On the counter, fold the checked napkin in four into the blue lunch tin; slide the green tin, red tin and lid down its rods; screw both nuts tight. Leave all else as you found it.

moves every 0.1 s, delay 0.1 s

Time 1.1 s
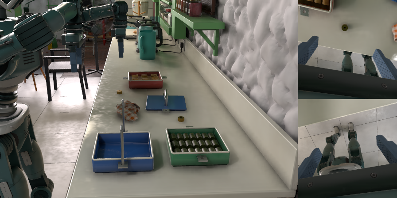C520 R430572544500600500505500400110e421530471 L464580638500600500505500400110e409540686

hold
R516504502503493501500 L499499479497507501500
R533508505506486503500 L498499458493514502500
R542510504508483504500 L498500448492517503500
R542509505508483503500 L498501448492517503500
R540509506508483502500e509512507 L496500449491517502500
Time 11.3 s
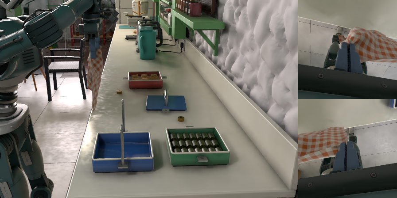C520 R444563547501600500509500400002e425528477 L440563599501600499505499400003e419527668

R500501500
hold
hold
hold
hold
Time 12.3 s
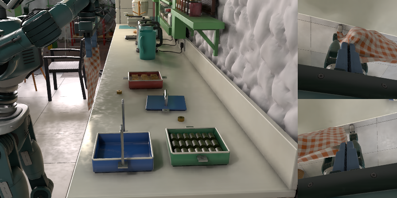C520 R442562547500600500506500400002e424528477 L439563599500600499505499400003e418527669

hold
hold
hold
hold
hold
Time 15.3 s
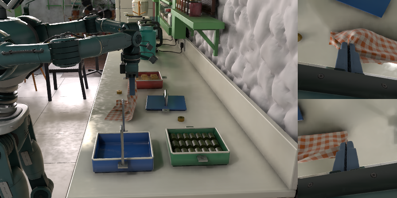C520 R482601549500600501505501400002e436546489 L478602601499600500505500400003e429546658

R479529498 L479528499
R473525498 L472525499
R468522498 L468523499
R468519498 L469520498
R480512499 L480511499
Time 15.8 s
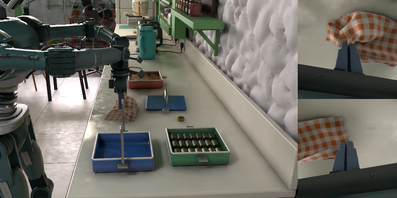C520 R469615548500600501505501400002e434552483 L466616601500600500506500400003e427553663

L492504500
hold
R500500500
hold
hold
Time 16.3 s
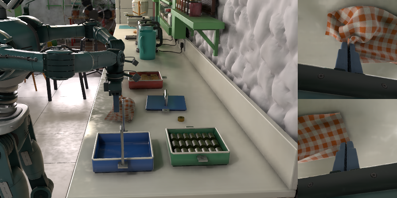C520 R465617548500600501505501400002e433554481 L462618600500600500506500400003e426554665

hold
hold
L500499500
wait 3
R503491504499503500500 L510489505500504500500
R506482509499506500500 L519477509500507500500
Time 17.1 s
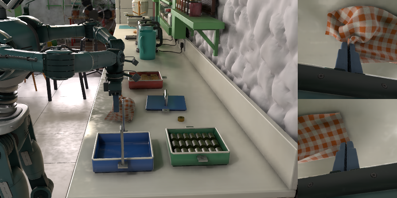C520 R465617548500600501505501400002e433554481 L462617600500600500506500400003e426554665

R507477511500508500500 L524471511500508500500
R507478511500508500500 L524472510500508500500
R508479509500508500500 L524474509501507500500
R510481508500507500500 L525477508501507499500
R514486505500505500500 L526484505500505499500
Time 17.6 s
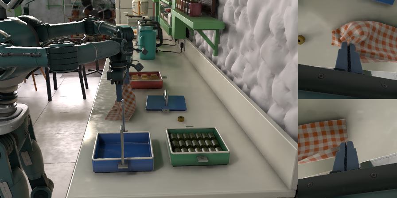C520 R469607553500600500492500400002e435549486 L473604605499600500492500400003e427548663

R518492502500503500500 L527491502500503500500
R523497499 L529498499501502500500
R523501497 L527504498
R510510498 L510514500
R493518501 L491522502500500499500
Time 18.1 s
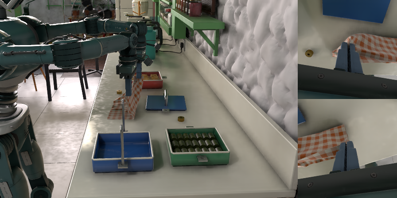C520 R479603554499600501487501401002e437548492 L487600606499600500486500401003e431548654

R483521502 L479525504
R480520502e498504493 L475524504
R479519502 L474522503
R476518503 L473520503
R475517503 L471518504
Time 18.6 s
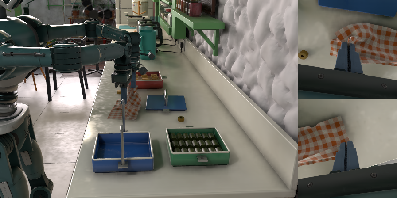C520 R472612555500600500487500401002e436551489 L479612607500600500487500401003e428552662

R477514503 L472516504
R484508502 L482510503
hold
L500501500500500501500
Le500496499
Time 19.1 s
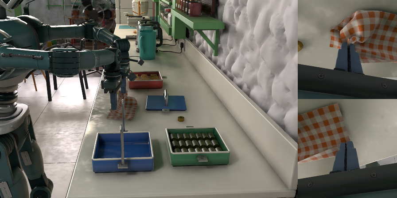C520 R462618557500600500487500401002e435553487 L468618609501600500487500401003e424555669

hold
R500500500
R502501500 L502499500
R511502498 L512500499
R519503497 L522502497
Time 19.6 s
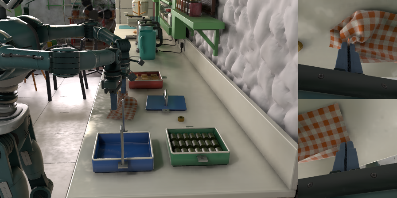C520 R463618557500600500487500401002e435554487 L468618609500600500487500401003e425554668

R523504496 L526505496
R523506496 L525507497
R521508497 L521509498
R517510498500500499532 L518509499500500499531
R510507498 L511506499
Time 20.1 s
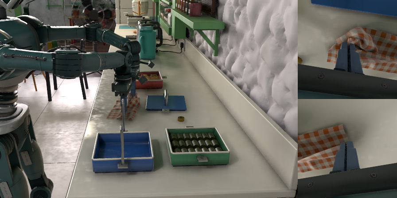C520 R474621555500600501487501401002e437556490 L480621607499600500487500401003e429557660

R504503499
hold
hold
hold
R500497500 L500498500
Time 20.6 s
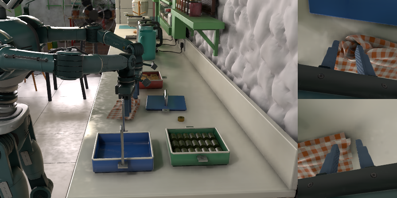C520 R476623555500600501487501401034e437557491 L483623607500600500487500401034e429557658

R500486500 L500487500
R498474501 L499475501
R493474504 L493474503
R486482507 L485482505
R478493511 L476492507
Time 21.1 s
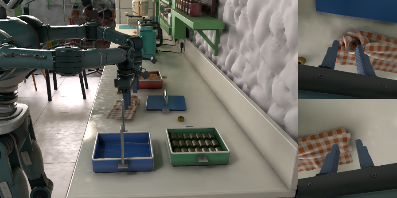C520 R475615555501600501487501401034e437553491 L482615607500600500487500401034e429554660

R472500514 L469500510
R468504516500499501500 L466505511500499501500
R467506517 L466507511
R475512513 L473512509
R485516508e501503503 L483515506
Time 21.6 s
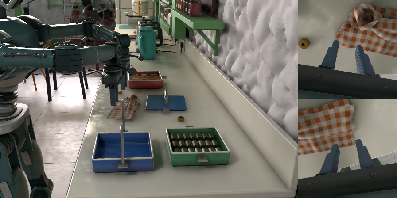C520 R461614562500600500488500401034e437552491 L466614612500600500487500401034e422553672

R493512503 L493512502e498503503
hold
hold
hold
R500510500 L501510500
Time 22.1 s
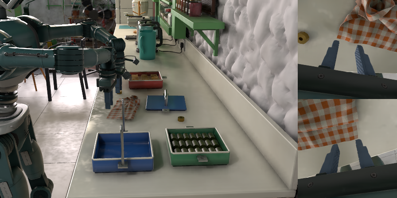C520 R456619564500600500488500401034e437553492 L462619613500600500488500401034e421554675

R500520500 L501520500
R500523500 L501523500
R501519500 L501519500
R500515500 L501514499
R500511500 L500511500
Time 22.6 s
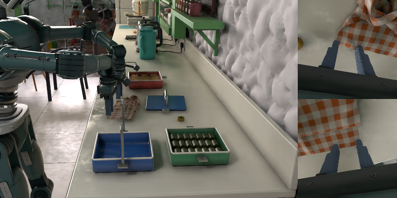C520 R456627564499600500488500401034e437557493 L462627613499600500488500401034e421558674

R500506500 L500507500
hold
hold
R499502500500500500490 L500501500500500500490
R499502500500500500490 L500501500500500500490
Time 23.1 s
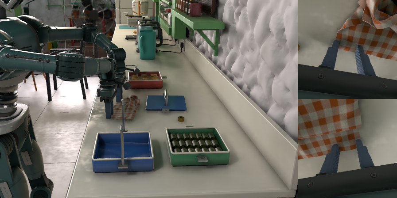C520 R457629565500600501488501401034e437559493 L462630613500600500488500401034e421560674

R500502500500500500490 L500501500500500500490
R500502499499500500490 L500501500500500500490
R500502499499500500490 L500501500500500500490
R500502499500500500491 L501501501500500500493
R500502499500500501493 L501501501500500500495
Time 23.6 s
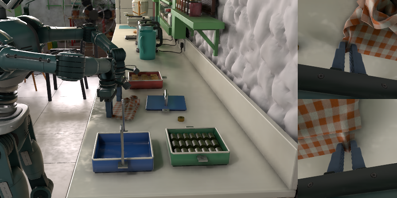C520 R456629565501600500488500401014e438558494 L462630613500600500488500401010e421560674

R499502497499500501495
hold
hold
L501501505502499500500
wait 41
R500488496 L500487505
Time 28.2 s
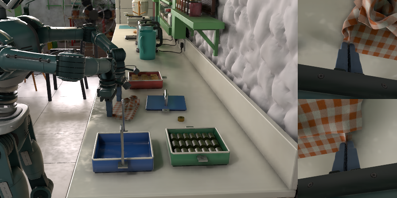C520 R456629566500600502488502401003e438559494 L462630612500600498487498401002e421560673

R499474495 L499472504
R497462494498499500500 L497461502502498500500
R494458492498498500500 L493458500502497500500
R494455492498498501500 L491455500502496500500
R493454492498497501500 L489453499502496500500
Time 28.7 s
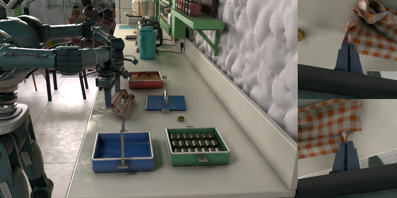C520 R455616565501600501490502401003e437552491 L460616611500600499489499401002e421554675

R492453491498497501500 L488453498502496500500e497474500
R491453491498497500500 L487453497501496500500e497475499
R490454490498497500500 L486454496501496501500e497476498
R490454490498497501500 L485454496502496501500
R489455490498497501500 L484455496502496500500
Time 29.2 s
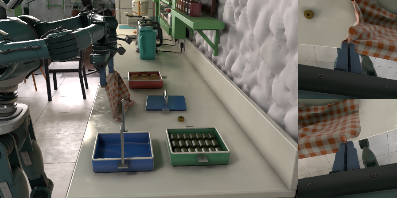C520 R451592562501600501496501400003e434540488 L454592609500600499495499400002e419542675

R489455490499497501500 L483455495502496500500
R488455489499497500500 L481455494501496501500
R488456488498497500500 L480457493501496501500
R485463487498496501500e490480494 L477463492502495500500e494476493
R484471486498496501500e487480491 L475471492502495500500e494478494
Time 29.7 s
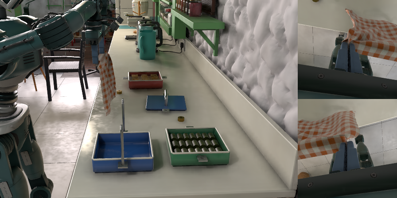C520 R445569557500600500502500400003e430530485 L445569605500600500502500400002e418531672

R488483489e490486493 L482483495
hold
hold
hold
hold
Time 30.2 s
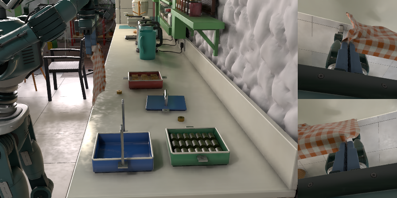C520 R440561554500600500505500400003e427525483 L438561602500600500506500400002e416525670

hold
hold
hold
hold
hold
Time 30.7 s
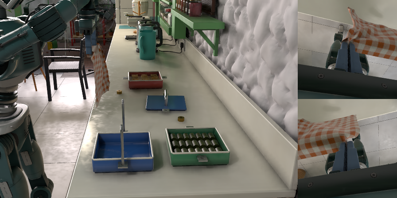C520 R440561554500600500505500400003e427525483 L438561602500600500506500400002e416525670

hold
hold
hold
hold
hold
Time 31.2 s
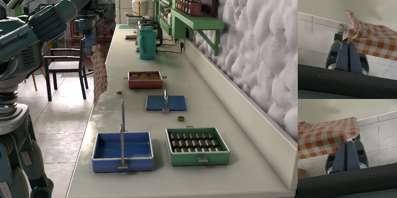C520 R440561554500600500505500400003e427525483 L438561602500600500506500400002e416525670

hold
hold
hold
hold
hold
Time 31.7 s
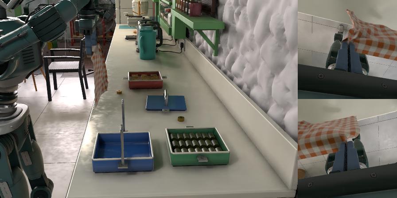C520 R440561554500600500505500400003e427525483 L438561602500600500506500400002e416525670

hold
hold
hold
hold
hold
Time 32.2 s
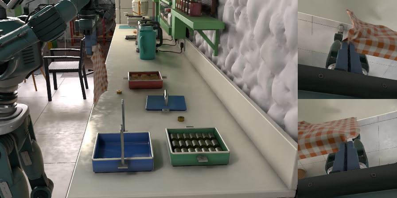C520 R440561554500600500505500400003e427525483 L438561602500600500506500400002e416525670

hold
hold
hold
hold
hold
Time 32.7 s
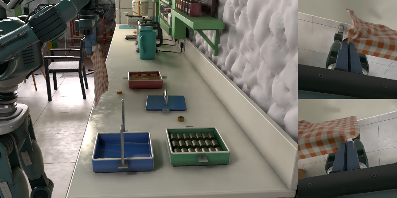C520 R440561554500600500505500400003e427525483 L438561602500600500506500400002e416525670

hold
hold
hold
hold
R510512498 L510512503
R521524499 L521523503
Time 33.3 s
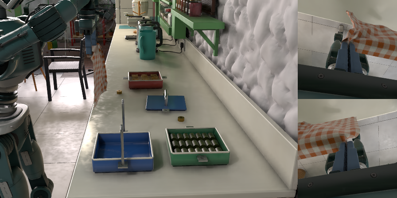C520 R440561554500600500505500400003e427525483 L438561602500600500506500400002e416525670

R528530500 L528529503
R529529500 L529529504
R528527499 L528527504
R529526499 L529526504
R530526498 L530526504
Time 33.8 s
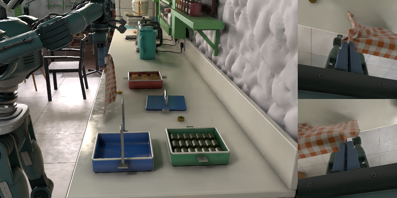C520 R453574555499600500505500400003e431533485 L450575602499600500506500400002e421533669

R530527498e506510507 L531526505
R529527498 L530526505
R529527498 L529527505
R530528498 L529527506
R529528498 L529527506e507509489
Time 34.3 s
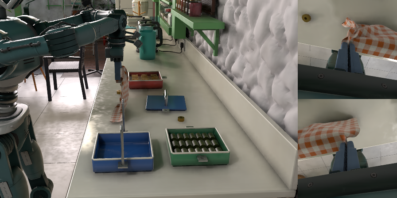C520 R468588556499600500505500400003e435539490 L466588603499600500506500400002e425540665

R525528497498500499500 L526528506e506510490
R519529496 L519529505
R506531495 L506530505
R494532495 L494532505
R482530494 L482530504
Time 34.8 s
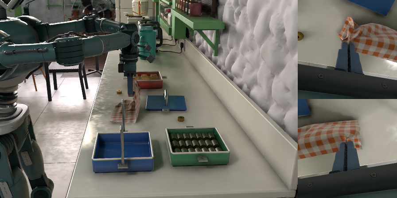C520 R479603557499600500506500400003e437547494 L476603603499600500506500400002e428547660

R475526493 L474527503
R470524493 L469524503
R470520494 L470520503
R479513494 L480513504
hold
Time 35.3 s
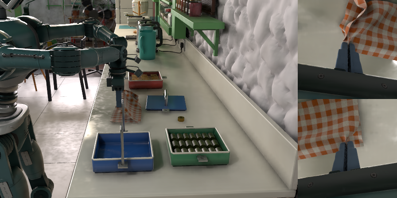C520 R466616556500600500506500400003e436553488 L463616603500600500506500400002e426552667

L499501505
hold
hold
hold
R499508493498503500500 L504508503502502500500
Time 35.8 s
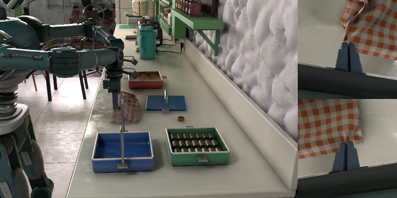C520 R464617556500600500506500400003e435553487 L461617603500600499506499400002e425553668

R497515491498506500500 L507515501502505500500
R496518490498507500500 L506518501502506500500
R496516492499506500500 L503515502502504500500
R494513493e499503498 L499513504502502500500
R494511494498501500532e500500500 L497511504502501500533
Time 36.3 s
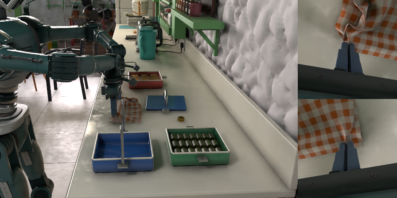C520 R462624554500600501497501400003e435556485 L463624601499600500498500400002e426556665

R496507495 L497507505
hold
hold
hold
hold
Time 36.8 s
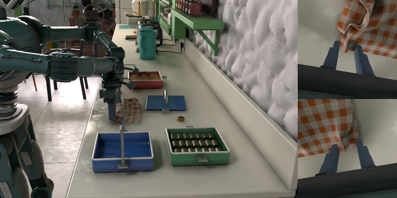C520 R461626553500600499497499400035e434556485 L462626602499600501497501400034e426557666

R500497500 L500497500
R500484500 L500484500
R500469502500500500525 L501468501500500500540
R500463506 L500459506500500500540
R500466511 L499457513500500500540
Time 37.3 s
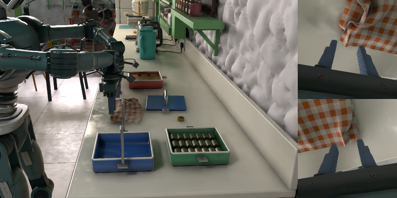C520 R461618553500600499497499400043e434553484 L462617603500600501497501400046e426554666

R500472520 L499457526500499500540e486476520
R500476528 L499455536500499500540
R499480533 L498454543500500500540
R499481535 L498454546500500500533
R499482536 L498453547
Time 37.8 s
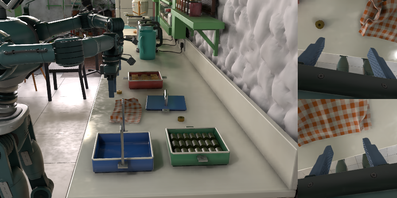C520 R460604566500600499497499400060e437547494 L461594620500600501498501400091e418543677

R499483533 L498456543
R499489520 L498473527
R500496507 L499491510
hold
L501500499
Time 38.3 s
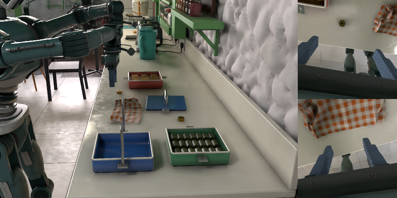C520 R460598577500600499497499400060e439544506 L460579634500600501498501400110e409538686

hold
hold
R506512499
R512523498
R514529499
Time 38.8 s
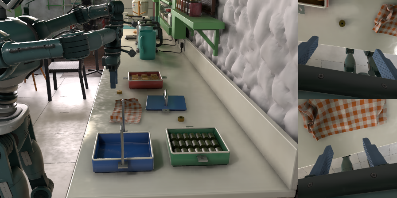C520 R461602577500600499497499400060e440545506 L460579634500600501498501400110e409538686

R513528500
R513528500
R514528499
R514527499
R513527499
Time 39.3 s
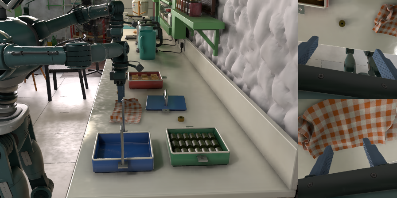C520 R469616577500600499497499400060e441553508 L460579634500600501498501400110e409538686

R512526499500499500500
R510524499
R506519499
R502515500
R500508500
